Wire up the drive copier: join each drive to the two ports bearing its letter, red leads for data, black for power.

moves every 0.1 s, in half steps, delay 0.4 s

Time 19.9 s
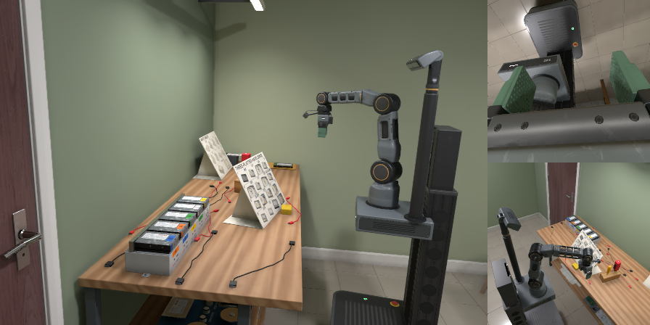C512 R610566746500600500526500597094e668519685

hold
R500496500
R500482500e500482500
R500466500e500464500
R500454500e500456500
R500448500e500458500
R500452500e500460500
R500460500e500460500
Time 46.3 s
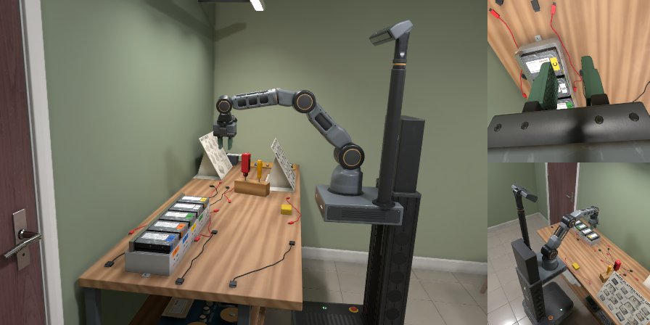C512 R478573666504599516598500480032e561518655

B518500493
B511500495
hold
hold
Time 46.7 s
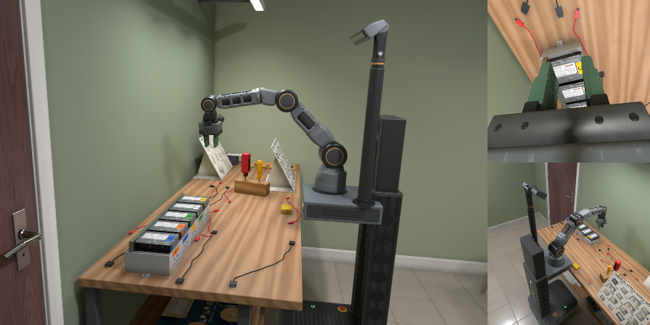C512 R464573674505599516597500476032e547518660

hold
hold
hold
R500500500
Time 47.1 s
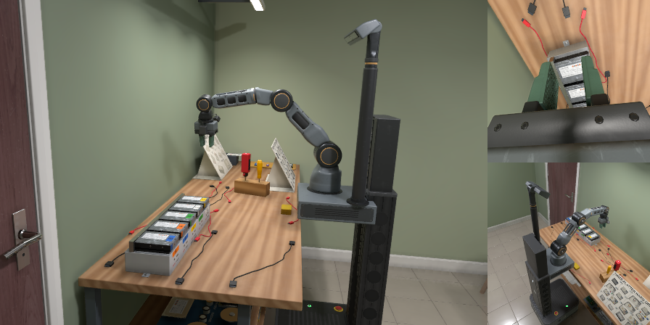C512 R462573676505599516597500475032e544518661

hold
hold
R502510500500500500496
R504524500
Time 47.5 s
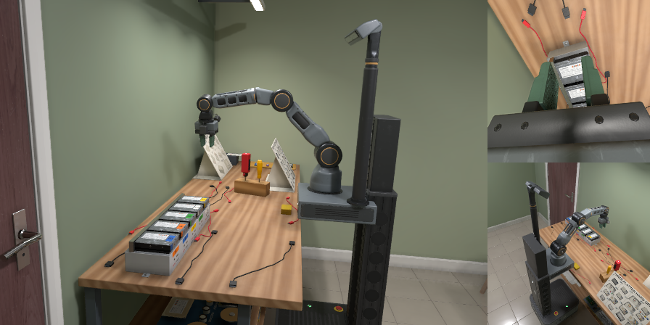C512 R462573676505599516597500475032e544518661

R506546501500508500500
R508568499500516500500
R510588497498526502500
R514602498498536502500
R516610500498544502500
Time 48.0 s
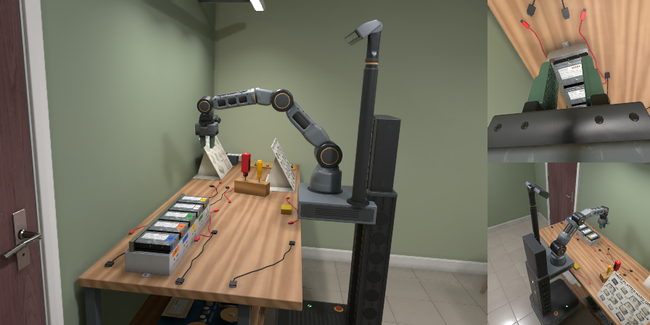C512 R462577676505599516597500474032e544518661

R514612498498546502500
R514610498498548502500
R514608498498548502500
R514608500498544504500
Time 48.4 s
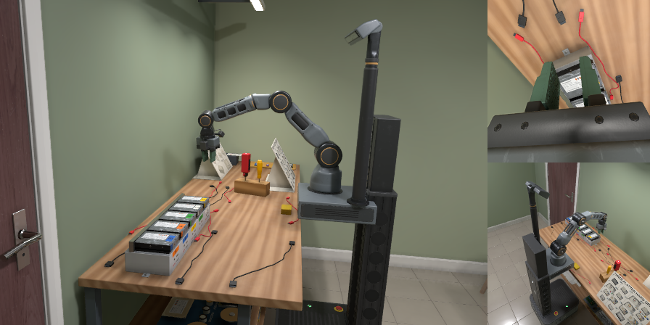C512 R465597676507599514588500453028e541521662

R512606499498538504500
R512594499498530502500
R510576497500520502500
R506552499500510502500
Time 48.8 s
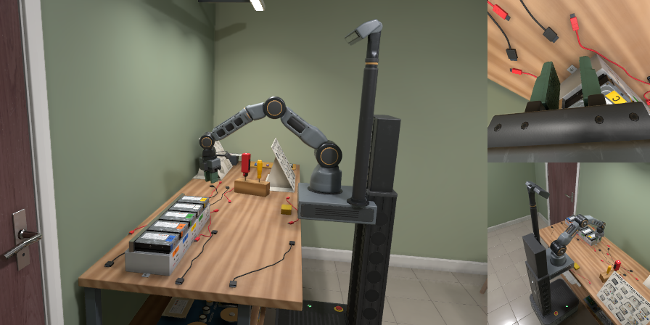C512 R468622675510599509566500425028e534529663

R504530498
R500512500
R500504500
R500500500
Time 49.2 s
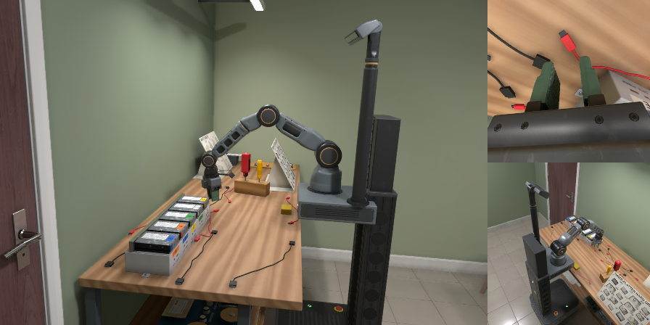C512 R471641675510599506549500413028e529537664

hold
R500500500500500500513
R500504500500500498500
R500510502
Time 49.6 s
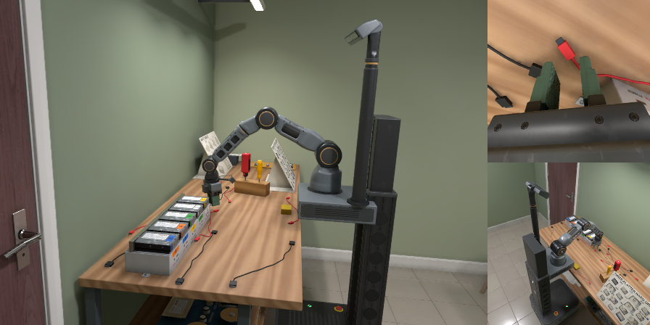C512 R471644675510599505549500413028e529538664

R500520502502500496500
R500528502505502493500
R500534502
R500532502502500498500
R500524502
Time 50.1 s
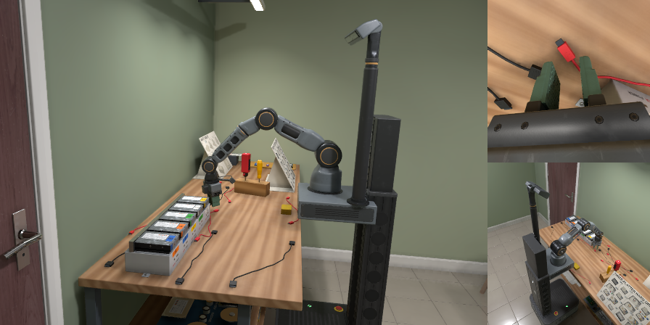C512 R471645675511599506549499413032e528540664

R500514500
R500508500500500500500
hold
R500508500500500498460
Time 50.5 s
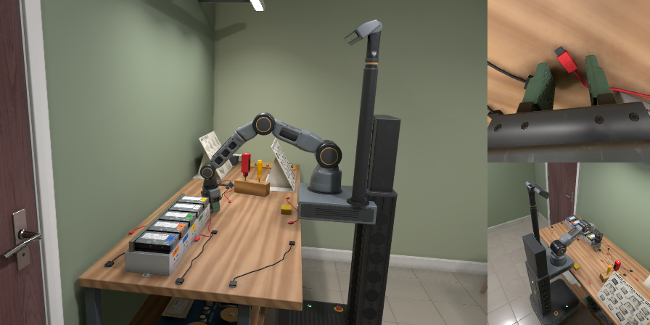C512 R471652676515599508548500413041e525546664

hold
hold
R500508500500500500500
hold
hold
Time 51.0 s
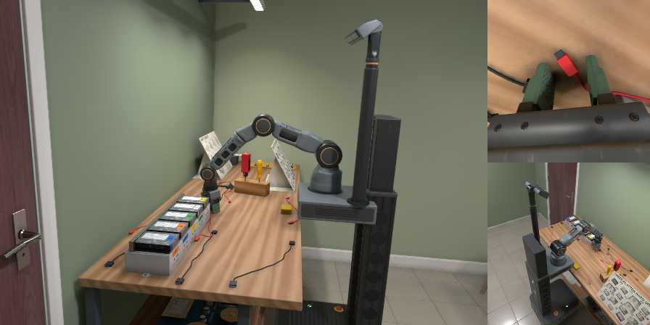C512 R471652676515599508549500413041e525546664

hold
hold
hold
hold
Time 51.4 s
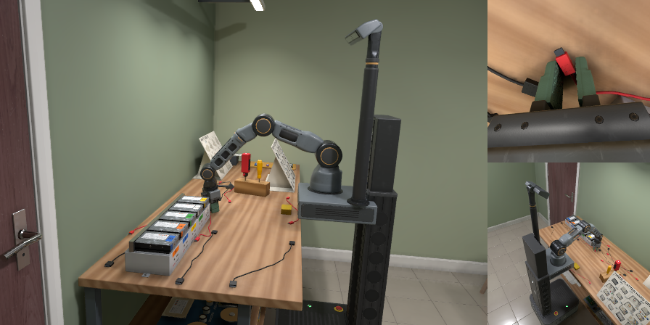C512 R471652675514599508549500413013e525546664

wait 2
R500496502
R502482500
R503452494
R506426487
R508408479
R514400469
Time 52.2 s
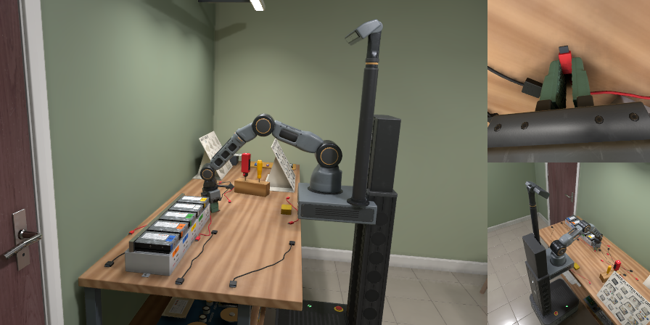C512 R471652675515599508549500413012e526545664

R516396464
R518396462500496498500
R518396464500486498500
R516396462500478500500
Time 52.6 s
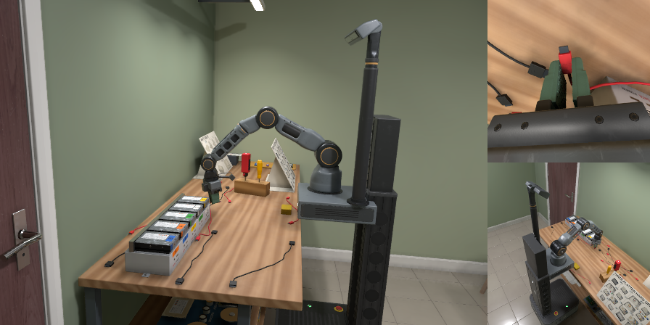C512 R472635672514599508548500413012e533531661

R516396462500470500500
R516398464500466498500
R514398463500464498500
R514400463500462500500
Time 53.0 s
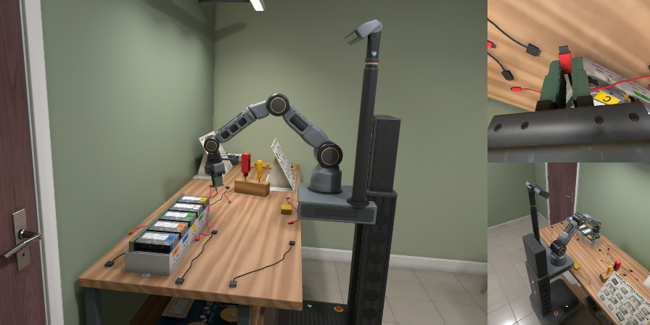C512 R476612664514599509555500416012e544518657

R516402462500458500500
R517402458500456500500
R517406454500454498500
R518410450500452498500
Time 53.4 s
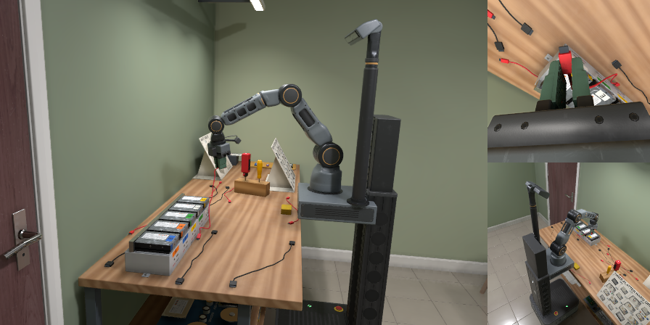C512 R480589655511599513574500433012e555509653

R519416442500452500500
R522422432498450500500
R523434422498450500500
R524446416500450500500
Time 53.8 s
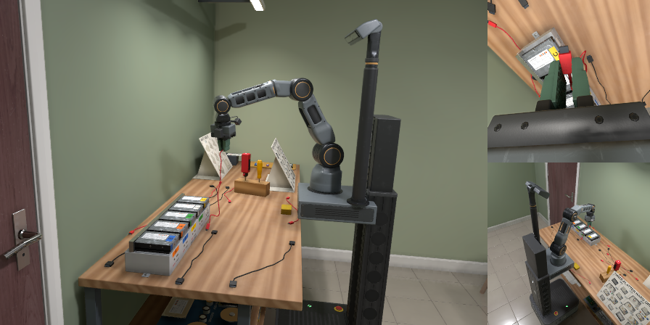C512 R484568646506598516593500463012e564504651

R525464408500448500500
R525482402500448500500
R523502400500448500500
R521518400500450500500
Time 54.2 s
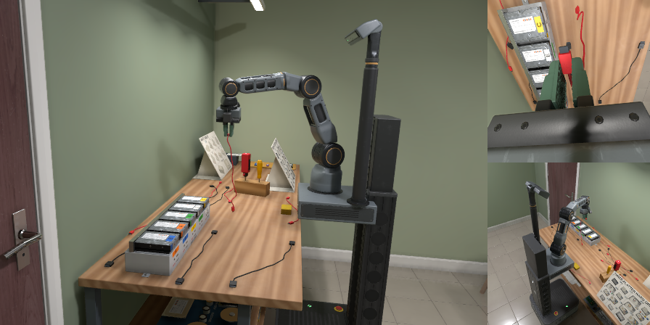C512 R489552630499599517600501500012e570502647

R521532404498450500500
R521542406498450500500
R519552408498452500500
R516560411500452500500
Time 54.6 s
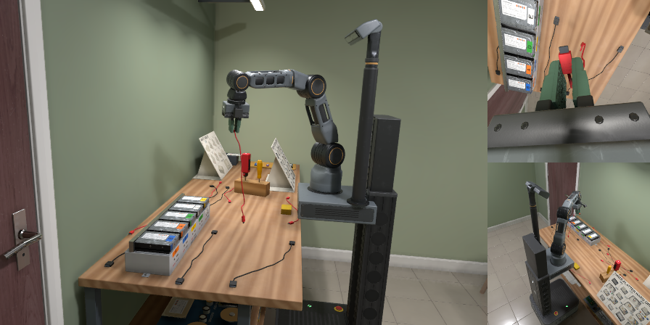C512 R494549608492598516592501539012e572503641

R516564415500454500500
R518566415498454500500
R516568415498456500500
R514570415498460500500
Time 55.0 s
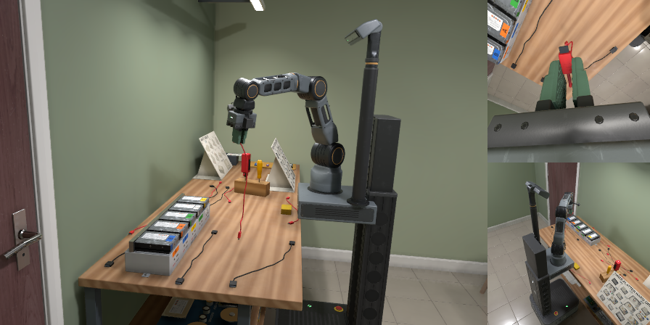C512 R499559588487598512571501570012e571505634

R513574417498464500500
R511578423500466500500
R506584430500468500500
R498588447498474500500
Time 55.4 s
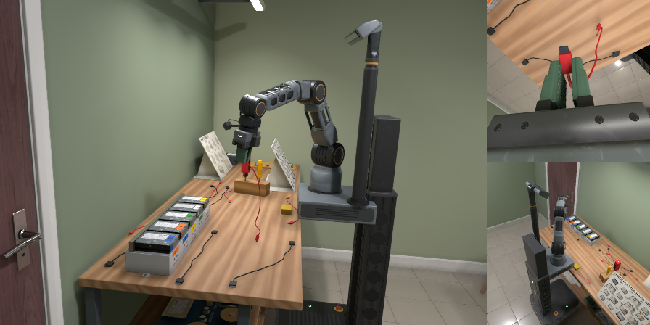C512 R503573569484598507543500590012e568510624

R479572504498484500500
R461550560
R451534593
R453534595500500500500
